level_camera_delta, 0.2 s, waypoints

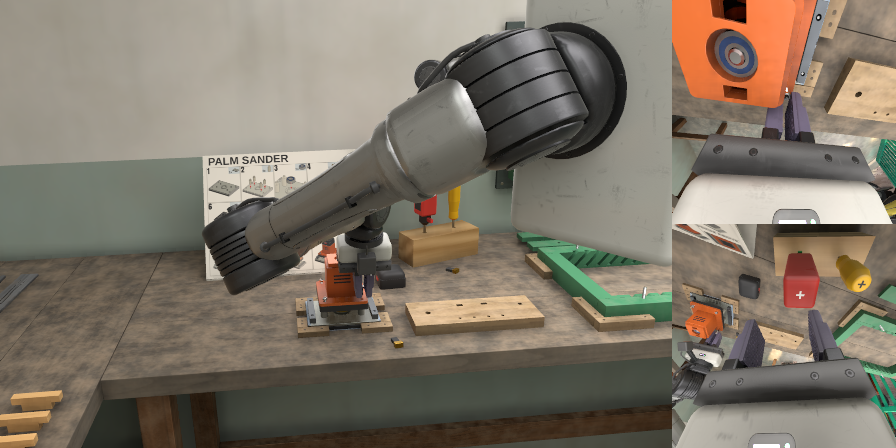R 200 291 1339, -6 100 -5, 83 8 56, 56. L 39 475 1020, -2 99 16, 100 0 10, 8. Base. Camera 564, -1 32 95, 100 2 0

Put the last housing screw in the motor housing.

R505513525504517494500 L500501500500500500492 B500500500
